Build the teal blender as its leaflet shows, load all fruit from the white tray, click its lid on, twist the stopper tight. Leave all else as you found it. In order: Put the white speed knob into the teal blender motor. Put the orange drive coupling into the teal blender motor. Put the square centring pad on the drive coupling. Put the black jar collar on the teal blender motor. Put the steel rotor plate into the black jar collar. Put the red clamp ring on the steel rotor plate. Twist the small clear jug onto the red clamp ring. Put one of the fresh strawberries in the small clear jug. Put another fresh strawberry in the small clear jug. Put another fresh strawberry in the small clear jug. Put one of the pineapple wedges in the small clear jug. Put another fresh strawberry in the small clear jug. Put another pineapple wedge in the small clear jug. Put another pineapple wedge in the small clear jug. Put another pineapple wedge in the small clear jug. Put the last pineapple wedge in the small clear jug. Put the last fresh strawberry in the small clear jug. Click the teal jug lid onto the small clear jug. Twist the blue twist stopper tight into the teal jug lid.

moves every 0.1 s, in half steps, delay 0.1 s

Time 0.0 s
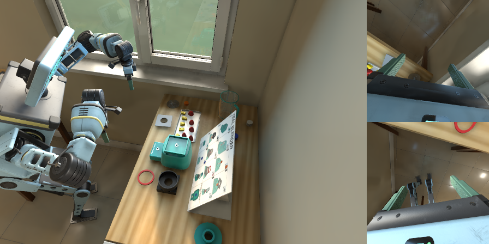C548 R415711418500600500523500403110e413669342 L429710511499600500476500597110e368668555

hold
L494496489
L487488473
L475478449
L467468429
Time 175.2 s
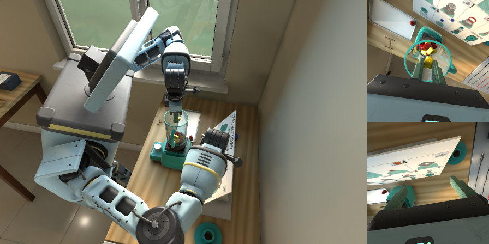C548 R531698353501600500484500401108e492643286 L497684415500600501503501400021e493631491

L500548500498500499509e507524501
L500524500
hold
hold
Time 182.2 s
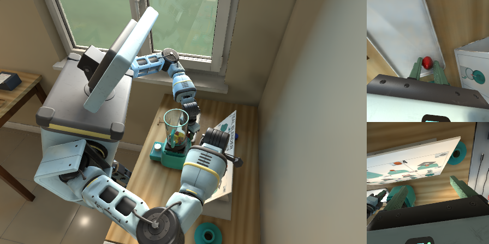C548 R531698353501600500484500401108e492643286 L514755447500600500568500427028e486670512

hold
L500500500500500500497
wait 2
L500480500e503482500
L500454500
L501426498
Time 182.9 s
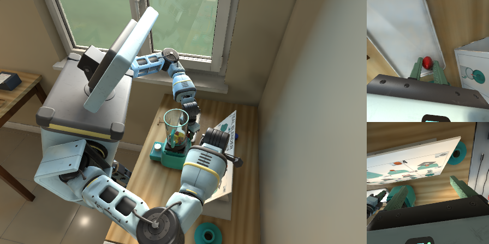C548 R531698353501600500484500401108e492643286 L514753447500600500568500427027e486669512

L498408499
L498398499
L497396497e495444503
L497394495
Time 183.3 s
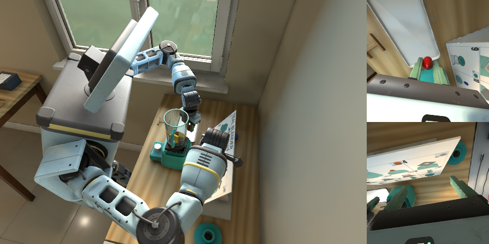C548 R531698353501600500484500401108e492643286 L514734446500600500568500427027e485660514

L495394490
L494398489
L492398485e497446492
L490398484
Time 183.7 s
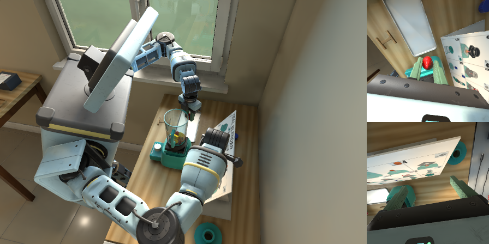C548 R531698353501600500484500401108e492643286 L513711445500600500568500427027e483648515

L489398480
L485400471
L482402466e503446469
L476408458e505446464
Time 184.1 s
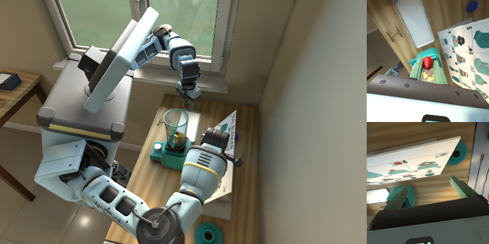C548 R531698353501600500484500401108e492643286 L511689440500600500568500427027e483637511

L471418448e508448454
L467442437e512456450
L465462433e514462444
L465492433e517476446
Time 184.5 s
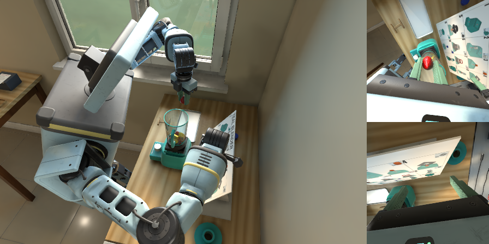C548 R531698353501600500484500401108e492643286 L505671429500600500568500427027e485626502

L467520440
L477546456
L487564473
L495578488e518528492
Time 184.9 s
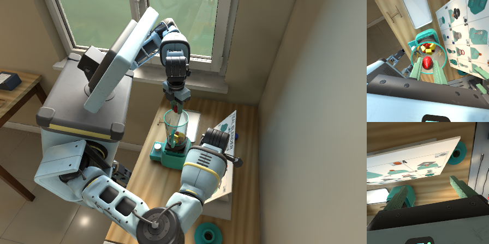C548 R531698353501600500484500401108e492643286 L498674416500600501568500427027e489623492

L500582497
L500566500
L500542500500500500509
L500522500
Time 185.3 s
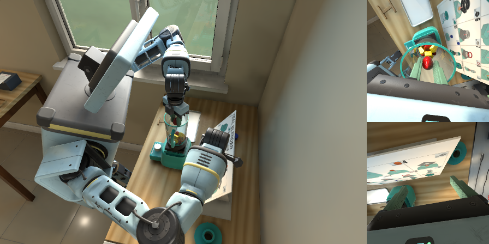C548 R531698353501600500484500401108e492643286 L497691415500600500569500427027e493630491

hold
hold
hold
hold
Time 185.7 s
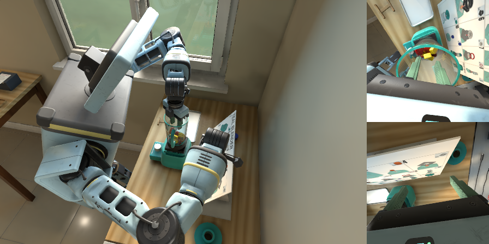C548 R531698353501600500484500401108e492643286 L497693414500600501569500427036e493632490

R491508479500500500464 L500478500
R481516457 L500454500
R473526434500502500500 L500436500e485466503
R467536416 L502428504e482464506
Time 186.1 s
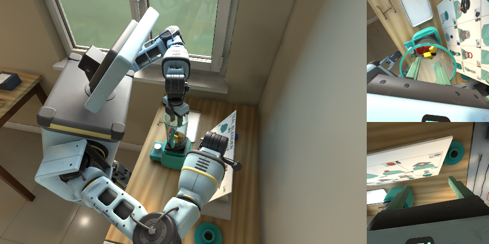C548 R529700349501600500483500401092e489645282 L498689415500600500569500427036e493630491

R469542407500502500500 L517438514e482474511
R474550408 L533460532
R481558412499504502500 L556476551
R490566420500504500500 L571488564
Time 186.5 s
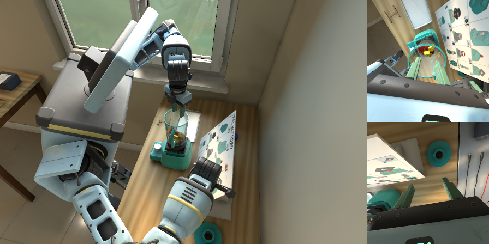C548 R523709329501600500482500402072e475651268 L501676418500600500568500427036e489625493

R505580436 L576506571
R521588452500502500500e491522495 L576518571e490526536
R535592475 L576532568e491528535
R542588494500502500500 L571542564e496534529
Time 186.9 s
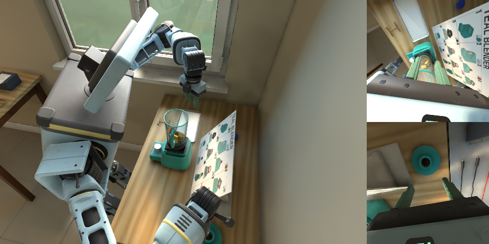C548 R523726314500600500480500402072e467658262 L517676433499600500568500427036e487630503

R534572503 L567558560e500538524
R526546507e516512509 L559568554e500538518
R512524505 L549582545e504542514
L539588534
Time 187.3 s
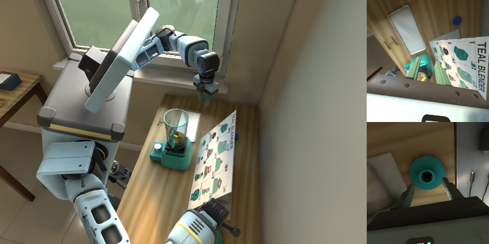C548 R530742314500600500479500402072e474662266 L531688446499600500568501427036e486638508

L529594525
L518596516
L509572508
L503550503e502516501
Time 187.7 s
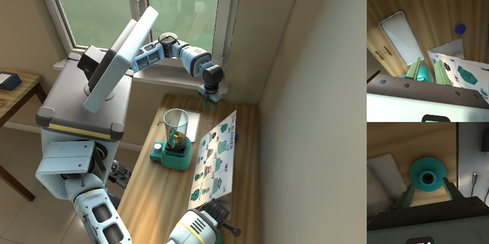C548 R531743314500600500479500402072e475662267 L538708452499600500568501427036e487649509

L502526501
hold
hold
hold
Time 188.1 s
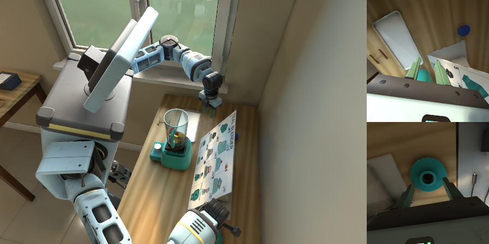C548 R531742314500600500479500402072e475662267 L538715453500600500568500427036e488651509

hold
R500514500
R500528500
R501540498
R501542498
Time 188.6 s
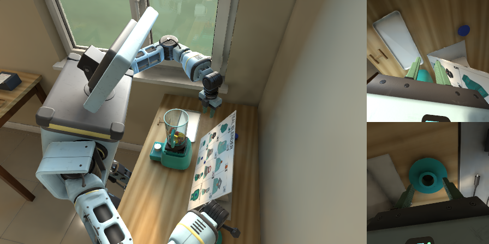C548 R531746314500600500479500402072e475663267 L538715453500600500569500427036e488651510

R500538500
R500526500
R500512500
hold
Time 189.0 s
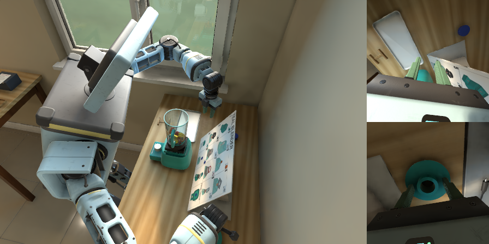C548 R531754314500600500479500402072e477666268 L538715453500600500569500427036e488651510

hold
R500500500500500500463
hold
hold
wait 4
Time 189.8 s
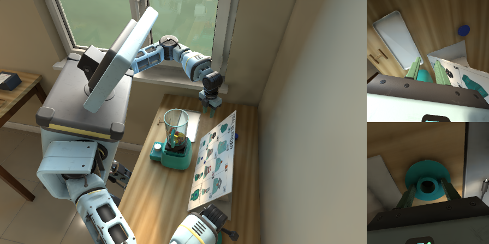C548 R531754314500600500479500402058e477667268 L538715453500600500569500427036e488651510

hold
hold
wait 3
R498482499
R496460499
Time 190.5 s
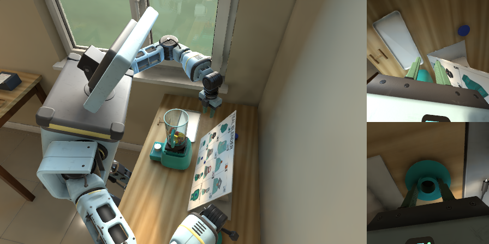C548 R531753314500600500479500402049e477667268 L538715453500600500569500427036e488651510

R489436501
R479418503
R468406507
R461404514
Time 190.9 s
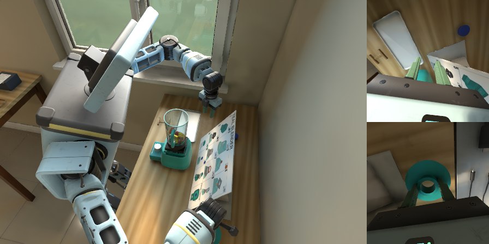C548 R528738314501600500479500402049e473662265 L538715453500600500568500427036e488651510

R458406524e479468487
R457408534e490464496
R458410543
R463410552499500502500
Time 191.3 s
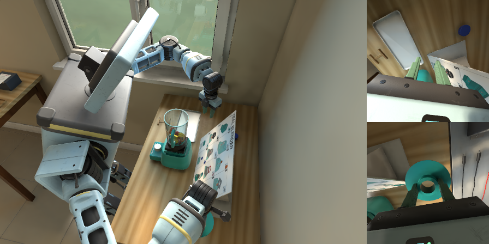C548 R519717320501600500479500402049e467656262 L538715453500600500569500427036e488652510

R466420561
R472420569
R475426574
R477428578e547450543
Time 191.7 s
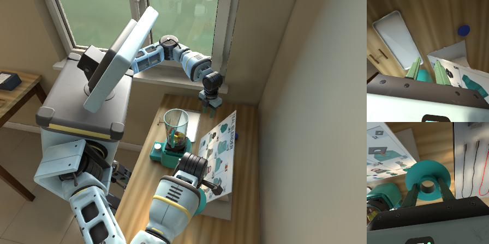C548 R512699334500600500479500402049e472649266 L538715453500600500569500427036e488651509

R482434582
R483438586
R486442589
R489446591e546450575
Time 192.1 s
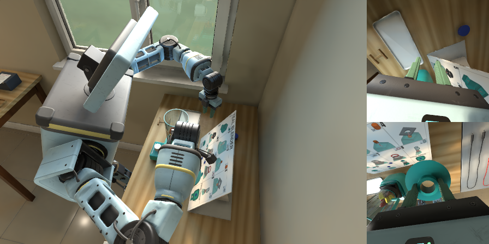C548 R508685352500600500479500402049e483638277 L538715453500600500568500427036e488651509

R491452596e543450582
R491456598e539454589
R493462600e535460591
R494466601e531466596
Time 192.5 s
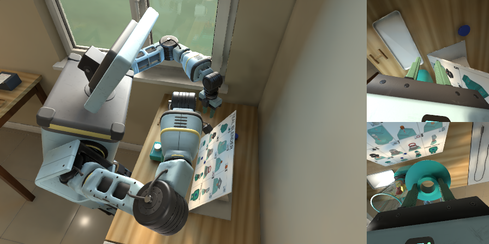C548 R506674374500600500479500402049e492628295 L538715453500600500569500427036e488651510

R495474604e527472600
R495484604e520476602
R495490604500498500500e514480600
R494502598e511490594
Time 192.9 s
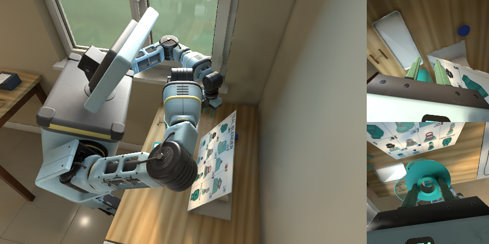C548 R504669397500600500479499402049e498621317 L538715453500600500569500427036e488651510

R495508575
R499514550
R500508524
hold
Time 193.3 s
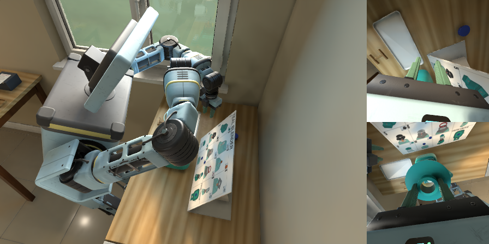C548 R503671412500600499480499402049e500620334 L538715453500600500569500427036e488651510

hold
hold
hold
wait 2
R490506505500500494500
